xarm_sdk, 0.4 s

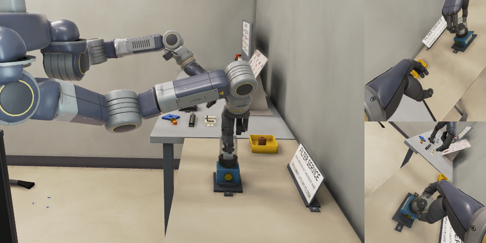R 548 111 119, 1 0 -100, 6 100 0, 48, tips 15 15 124, 23 78 125, 6 78 125, -10 40 66, -22 39 60. L 489 391 172, 0 0 -100, -91 42 0, 40, tips 15 -19 124, 24 -75 125, 6 -74 125, -10 -41 65, -22 -39 59. Base. Camera 401 -906 491, 2 96 -28, 100 -2 -1
right.set_servo_cartesian([547.8, 111.1, 119.2, -180.0, 0.4, 176.8])
right.set_gripper_position(427)
right.move_thumb(14.9, 14.9, 124.4)
right.move_index(23.5, 78.1, 125.5)
right.move_middle(6.1, 78.3, 125.4)
right.move_ring(-10.1, 40.3, 66.0)
right.move_little(-21.6, 38.7, 59.7)
left.set_servo_cartesian([489.2, 390.9, 172.1, -180.0, -0.2, -115.1])
left.set_gripper_position(356)
left.move_thumb(15.1, -19.2, 124.3)
left.move_index(23.8, -74.5, 125.3)
left.move_middle(6.0, -74.5, 125.2)
left.move_ring(-9.8, -40.6, 65.4)
left.move_little(-21.7, -39.1, 59.1)
base.move(0.0, 0.0, 0.0)

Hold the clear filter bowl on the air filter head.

right.set_servo_cartesian([546.9, 111.4, 119.2, -180.0, -0.1, 187.5])
right.set_gripper_position(249)
right.move_thumb(17.1, 42.2, 118.0)
right.move_index(22.5, 63.9, 123.1)
right.move_middle(6.0, 64.7, 121.6)
right.move_ring(-10.2, 40.3, 63.6)
right.move_little(-20.6, 39.6, 57.7)
left.set_servo_cartesian([489.1, 390.9, 172.1, -180.0, -0.2, -115.1])
left.set_gripper_position(358)
left.move_thumb(15.0, -19.1, 124.3)
left.move_index(23.8, -74.2, 125.3)
left.move_ring(-9.8, -40.6, 65.2)
left.move_little(-21.4, -39.2, 58.8)
